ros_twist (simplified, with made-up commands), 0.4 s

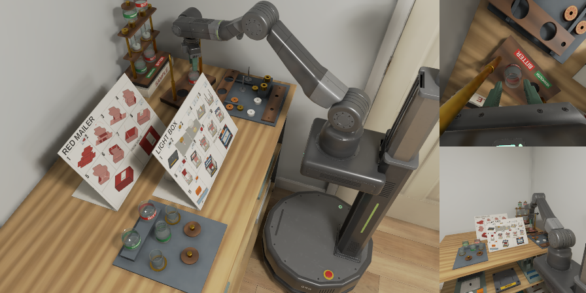R 742 -211 126, 1 1 -100, -61 79 0, 44. Base. Camera 162 1042 1165, 22 -61 -76, -94 -34 0

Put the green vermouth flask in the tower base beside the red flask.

twist: {linear: {x: -0.058, y: 0.058, z: 0.220}, angular: {x: 0.00, y: -0.01, z: 0.13}}
gripper: {position: 0.052}
cmd_vel: {linear: {x: 0.000, y: 0.000}, angular: {z: 0.000}}
